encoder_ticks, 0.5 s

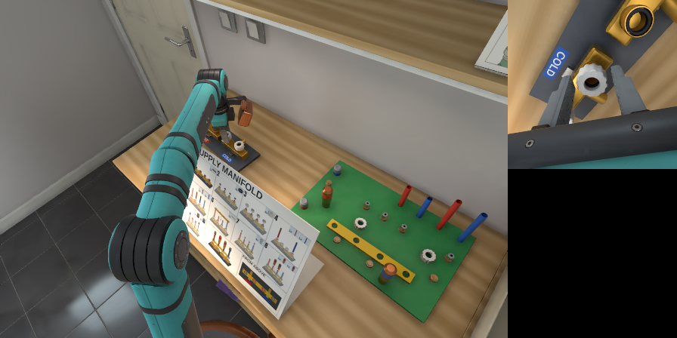R joints -44 17 82 0 81 85, 613 538 78, 0 0 -100, 65 76 0, 44. Base. Camera 269 -177 833, 32 54 -78, 76 -64 -13
1545,2243,2976,2048,2971,3012,44,0,0,2048

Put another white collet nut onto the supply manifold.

1580,2219,2970,2049,3000,2976,44,0,0,2048
